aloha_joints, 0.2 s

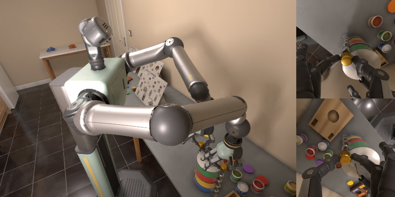R joints 110 26 -121 80 -72 22 -31, 614 -203 1025, -1 0 -100, -99 10 1, 25, tips 0 -23 145, 23 77 145, 0 20 146, -23 85 143. L joints 114 -8 -122 79 -59 29 -16, 536 -78 1023, 0 0 -100, 97 -25 0, 25, tips 0 24 145, 23 -84 142, 0 -19 147, -23 -83 143. Torso joints 797. Base. Camera 393 -649 1665, -15 82 -55, 99 13 -7
[1.990, -0.134, -2.125, 1.385, -1.028, 0.514, -0.280, 0.20, 0.000, 0.024, 0.145, 0.023, -0.084, 0.142, 0.000, -0.019, 0.147, -0.023, -0.083, 0.143, 1.913, 0.447, -2.105, 1.400, -1.248, 0.375, -0.538, 0.20, 0.000, -0.023, 0.145, 0.023, 0.077, 0.145, 0.000, 0.020, 0.146, -0.023, 0.085, 0.143, 0.797, 0.000, 0.000, 0.000]

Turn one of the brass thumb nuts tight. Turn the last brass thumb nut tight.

[1.931, -0.113, -2.039, 1.357, -1.135, 0.452, 0.113, 0.21, 0.000, 0.024, 0.145, 0.023, -0.085, 0.142, 0.000, -0.020, 0.147, -0.023, -0.083, 0.143, 1.962, 0.426, -2.193, 1.430, -1.168, 0.416, -0.935, 0.21, 0.000, -0.023, 0.145, 0.023, 0.079, 0.144, 0.000, 0.021, 0.146, -0.023, 0.086, 0.142, 0.797, 0.000, 0.000, 0.000]
